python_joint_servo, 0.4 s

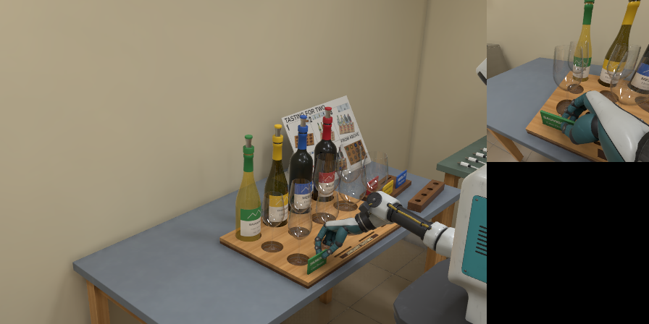R joints 21 19 77 56 -58 -5, 567 -239 62, 5 59 -81, 100 4 9, 2, tips 17 43 123, 22 60 124, 4 59 122, -10 40 66, -22 39 59. Torso joints 403. Base. Camera -314 999 989, 64 -66 -39, -71 -70 0
arm.servo_j([0.361, 0.324, 1.338, 0.985, -1.020, -0.079])
arm.gripper.move(0.002)
arm.move_thumb(0.017, 0.043, 0.123)
arm.move_index(0.022, 0.060, 0.124)
arm.move_middle(0.004, 0.059, 0.122)
arm.move_ring(-0.010, 0.040, 0.066)
arm.move_little(-0.022, 0.039, 0.059)
torso.move(0.403)
base.move(0.000, 0.000, 0.000)

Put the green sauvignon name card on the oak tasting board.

arm.servo_j([0.349, 0.332, 1.358, 1.003, -1.004, -0.086])
arm.gripper.move(0.028)
arm.move_thumb(0.016, 0.026, 0.124)
arm.move_index(0.022, 0.072, 0.125)
arm.move_middle(0.004, 0.071, 0.124)
arm.move_little(-0.022, 0.039, 0.060)
